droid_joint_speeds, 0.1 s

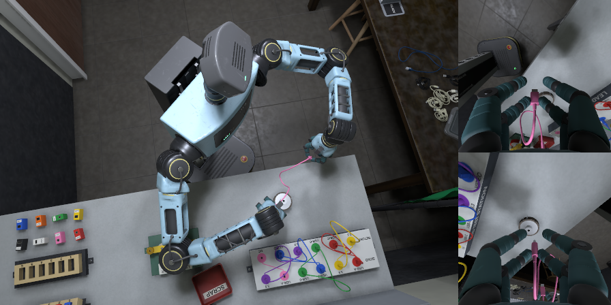R joints 56 53 -55 124 82 -91 -109, 400 -135 174, 4 26 -96, -99 13 -1, 23, tips 18 -19 131, 19 19 131, -19 11 130, -19 -11 130. L joints 61 46 -58 118 -99 101 57, 408 136 179, -2 -14 -99, 99 -14 0, 23, tips 19 20 131, 19 -19 131, -19 -13 131, -19 14 131. Torso joints 729. Base. Camera 298 -270 1209, -15 20 -97, 80 60 0

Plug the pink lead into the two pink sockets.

[0.01, -0.01, 0.00, 0.01, 0.00, -0.01, 0.02, 0.80, 0.000, 0.000, 0.000, 0.000, 0.000, 0.000, 0.000, 0.000, 0.000, 0.000, 0.000, 0.000, -0.01, 0.02, 0.01, 0.02, 0.01, -0.01, 0.00, 0.79, 0.000, 0.000, 0.000, 0.000, 0.000, 0.000, 0.000, 0.000, 0.000, 0.000, 0.000, 0.000, 0.000, 0.054, 0.014, -0.43]
